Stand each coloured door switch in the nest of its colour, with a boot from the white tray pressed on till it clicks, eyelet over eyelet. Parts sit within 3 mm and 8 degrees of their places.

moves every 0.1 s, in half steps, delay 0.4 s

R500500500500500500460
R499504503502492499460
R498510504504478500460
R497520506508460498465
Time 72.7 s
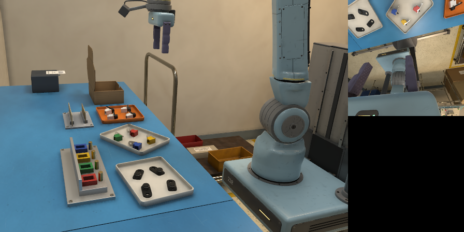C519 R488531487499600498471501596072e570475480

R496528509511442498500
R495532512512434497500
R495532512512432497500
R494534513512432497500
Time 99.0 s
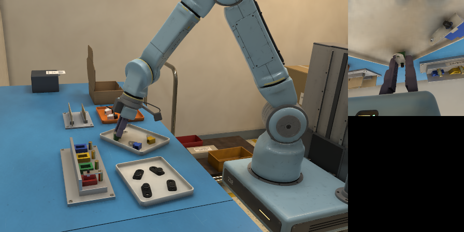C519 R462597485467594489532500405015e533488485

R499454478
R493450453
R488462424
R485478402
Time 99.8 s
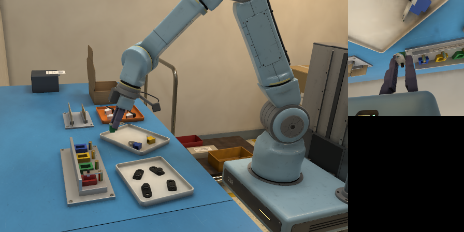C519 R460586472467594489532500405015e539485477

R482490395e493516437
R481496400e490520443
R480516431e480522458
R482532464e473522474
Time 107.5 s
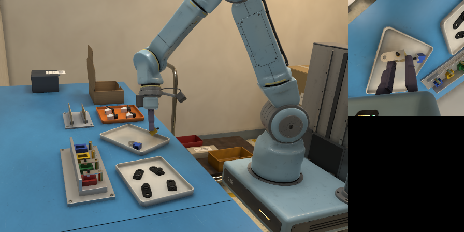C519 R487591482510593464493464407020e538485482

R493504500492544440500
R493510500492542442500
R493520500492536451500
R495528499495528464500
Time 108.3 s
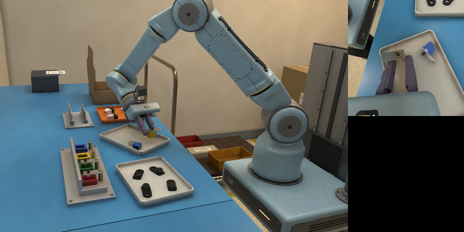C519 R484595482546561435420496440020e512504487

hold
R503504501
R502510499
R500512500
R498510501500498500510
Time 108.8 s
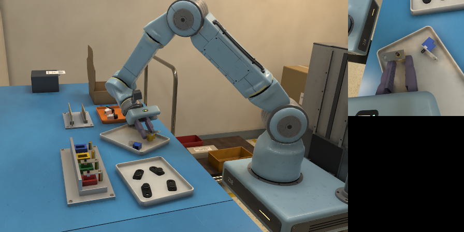C519 R484597482546557432417501444020e509508488

R500506500501498502505
hold
hold
R498500501
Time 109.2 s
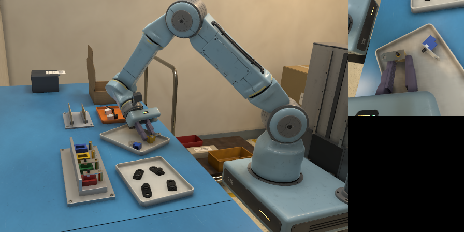C519 R484599482546557432417501444020e508508488

R496498500
R492496502
R488490514
R484484523499498503497
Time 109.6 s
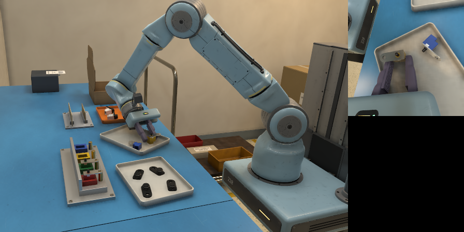C519 R484599482546558433418500443025e508509488

R492474518503484517500
R506470506507466535500
R514474496507458544500e548448467
R517484497508456546500
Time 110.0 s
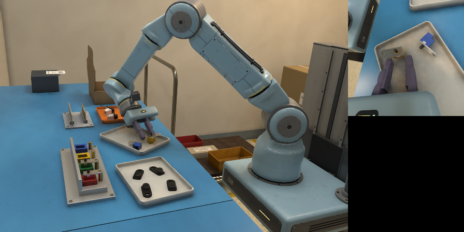C519 R482597484546558433418500443025e508509489

R517490497509454548500
R517490497510454550500
R515490498509456548500
R512490497509454548500
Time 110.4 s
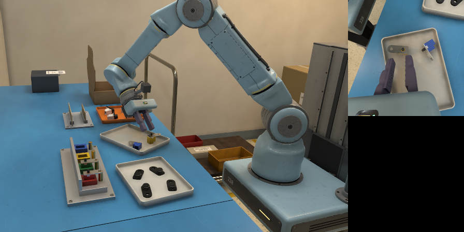C519 R483592485544573447437484424022e514502486

R512490497509454548500
R513490495509454548500
R513490495509456548500
R511490496510456550500
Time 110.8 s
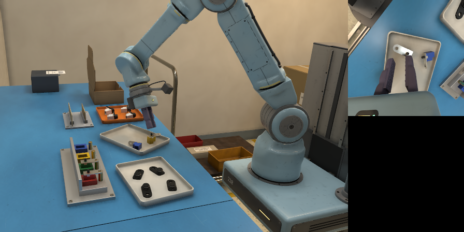C519 R486590485531588464471473408022e528491481

R511492496509456548500
R508498493508456546500
R499512491508462542500
R496524493506470534500
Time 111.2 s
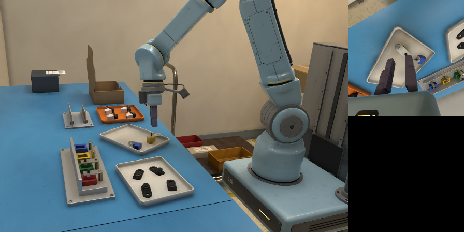C519 R489588484503598479519479404022e544482480

R495520496504484519500
R500508500
hold
hold
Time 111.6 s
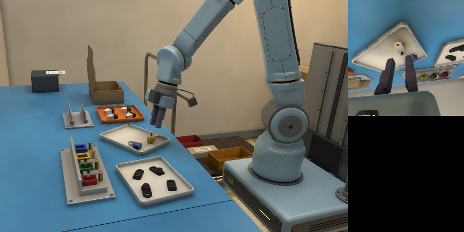C519 R490588482480596482549494413022e555478482

R496514498
R494528494
R493530495
R494524497
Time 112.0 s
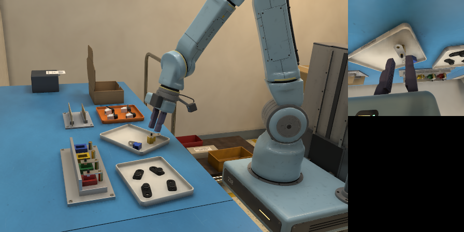C519 R490591482473595482556500417022e555479483

hold
R499504498
hold
R498500501500498500488
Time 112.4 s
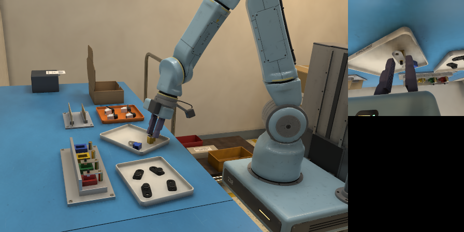C519 R489596481473595482556500417022e550480484

hold
R501500502500500500500
hold
hold
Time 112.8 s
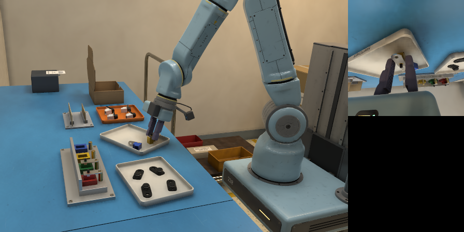C519 R488597481473595482556500417022e548481484

R500500500500500500493
R500492500
R500478500500502500500
R492462491500506500500
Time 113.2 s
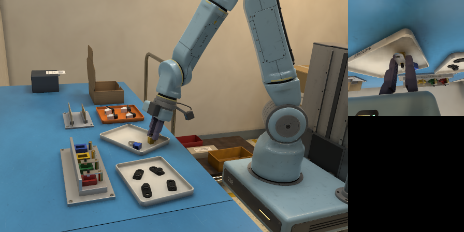C519 R488597481473595482556500417015e548481484

R476450475500508500500
R456454456500510500500
R436470438500510500500
R423484427500510500500
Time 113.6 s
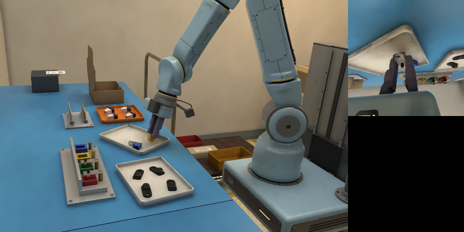C519 R488595481473595482556500417015e550480484

R420486422500512500500
R421486424498512501500
R423486424498512501500
R421488424500512500500
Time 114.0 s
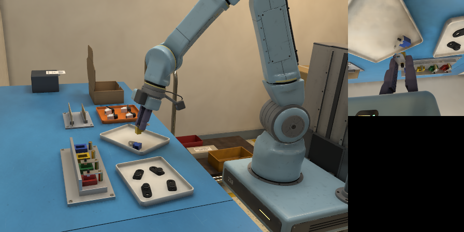C519 R477585470472595484549500413015e552479477

R422490425500512500500
R432504440501512502500e457534446
R454526465499510503500e461532458
R474532483498506501500
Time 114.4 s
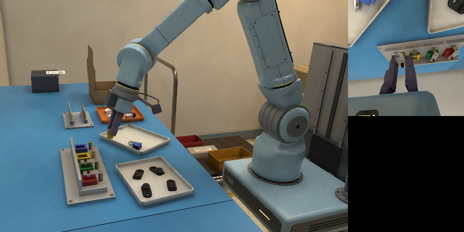C519 R460582453471595487541500409015e541484467

hold
hold
hold
R500502500
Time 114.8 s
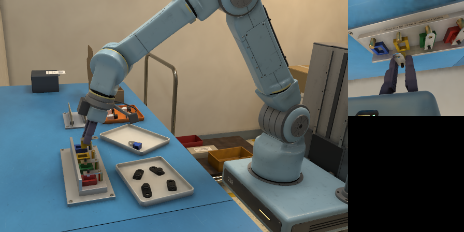C519 R447585442469595489533500406015e532491456

hold
hold
hold
R500504500
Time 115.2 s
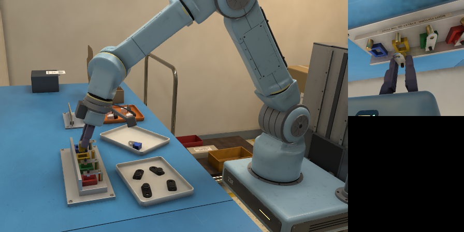C519 R446586442469594489533500406015e530493455

R500506500
R500510500
R500510500
R500512500
R500510500
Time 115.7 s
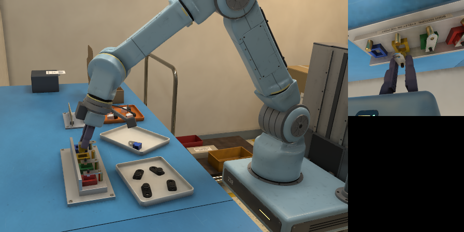C519 R446587442469594489533500406015e530493455

R497510499
R497512499
R499512498
R500512500
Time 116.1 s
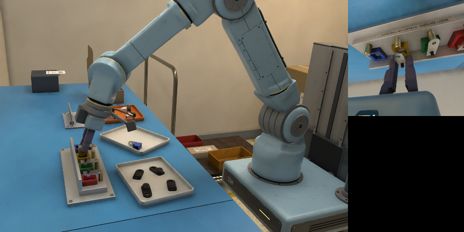C519 R446590442469594489533500406015e529494455

R500510500
hold
hold
R500502500502502499510
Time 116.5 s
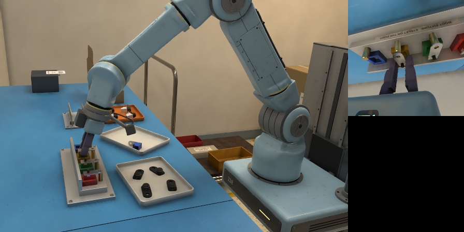C519 R446592442469594489533500406015e527495455

R500502500502502499506
R500502500500500500500
R500500500
R500496500
R501480497
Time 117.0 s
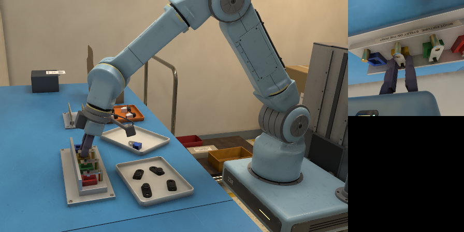C519 R446593442469595490532500405016e527495454

R503462498500496500505
R510450506497486502500
R518452519494474506500
R538470538492468507500
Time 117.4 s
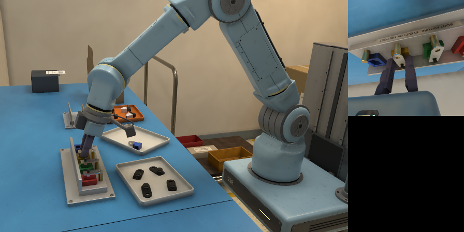C519 R446593442469595490532500405021e527495454

R554494552491466508500
R559504561492464510500
R559504561493466509500
R559504558492466507500
